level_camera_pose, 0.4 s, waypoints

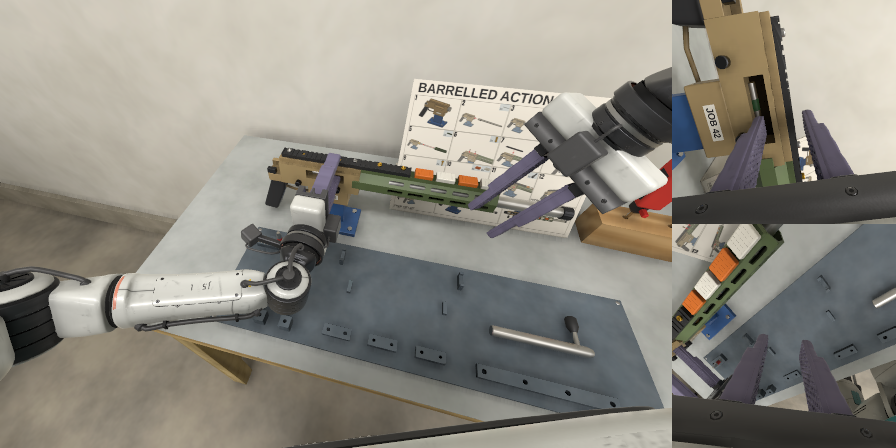R 229 320 276, -35 93 13, 42 28 -87, 38. L -5 365 431, 24 0 97, 0 -100 0, 44. Base. Head -6 51. Camera 1344, 0 78 63, 100 0 0
R557580319465593513542528413038 L499591358524500597500400500044 B500500500 E500500

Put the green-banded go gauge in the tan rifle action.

L498591358
